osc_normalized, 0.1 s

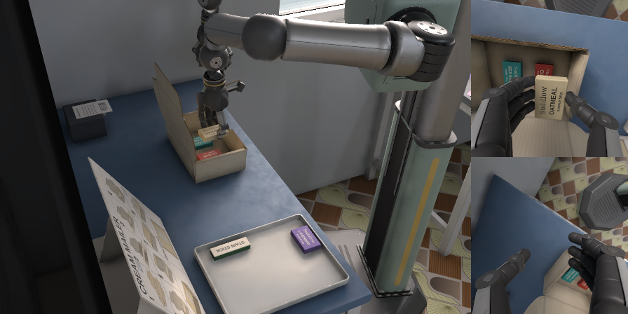R 495 -331 968, -1 0 -100, -82 57 0, 59, tips 0 -39 145, 23 37 146, 0 37 146, -23 38 146. L 507 -27 928, -1 0 -100, -36 93 0, 42, tips 0 32 144, 23 -28 147, 0 -28 147, -23 -28 147. Base. Camera 599 1220 1820, -9 -78 -62, -99 11 1

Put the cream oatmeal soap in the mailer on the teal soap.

[0.000, 0.000, 0.000, 0.000, 0.000, 0.000, 0.05, 0.000, 0.000, 0.000, 0.000, 0.000, 0.000, 0.000, 0.000, 0.000, 0.000, 0.000, 0.000, 0.054, -0.138, -0.005, -0.001, 0.000, -0.012, 0.58, 0.000, 0.000, 0.000, 0.000, 0.000, 0.000, 0.000, 0.000, 0.000, 0.000, 0.000, 0.000, 0.000, 0.000, 0.000]
